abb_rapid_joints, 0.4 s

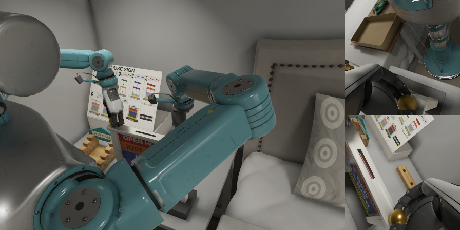R joints 110 20 -111 92 94 -60 37, 477 -47 1075, -27 -19 -94, 78 54 -33, 22, tips 14 27 124, 24 63 125, 6 64 125. L joints 101 51 -98 108 106 -75 -51, 410 212 1075, 9 33 -94, 25 91 34, 22, tips 15 -25 124, 24 -63 125, 5 -63 125. Torso joints 390. Base. Camera -51 -478 1613, 63 55 -55, 63 -78 -6
T_ROB_R: MoveAbsJ [109.7,20.0,-110.6,92.4,93.5,-60.4,37.4], vmax, fine, tool0;
T_ROB_R: g_MoveTo 21.6;
T_ROB_R: Set_thumb [14.2,26.8,123.9];
T_ROB_R: Set_index [24.2,63.2,124.9];
T_ROB_R: Set_middle [5.6,63.8,124.9];
T_ROB_L: MoveAbsJ [100.9,50.6,-98.1,108.0,106.4,-74.9,-50.6], vmax, fine, tool0;
T_ROB_L: g_MoveTo 22.5;
T_ROB_L: Set_thumb [15.4,-25.2,124.0];
T_ROB_L: Set_index [23.9,-62.7,124.8];
T_ROB_L: Set_middle [5.4,-62.7,125.1];
Set_torso [390.0];
Set_base [0.0,0.0,0.0];

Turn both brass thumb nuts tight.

T_ROB_R: MoveAbsJ [112.9,17.2,-114.2,94.3,90.0,-66.0,77.1], vmax, fine, tool0;
T_ROB_R: g_MoveTo 6.9;
T_ROB_R: Set_thumb [18.3,49.8,116.9];
T_ROB_R: Set_index [22.2,52.2,121.9];
T_ROB_R: Set_middle [5.6,52.8,120.9];
T_ROB_L: MoveAbsJ [99.4,46.9,-96.5,105.3,109.5,-84.6,-83.4], vmax, fine, tool0;
T_ROB_L: g_MoveTo 7.6;
T_ROB_L: Set_thumb [17.4,-57.3,112.0];
T_ROB_L: Set_index [21.5,-48.2,119.8];
T_ROB_L: Set_middle [5.4,-46.2,117.6];
Set_base [0.0,0.1,0.0];
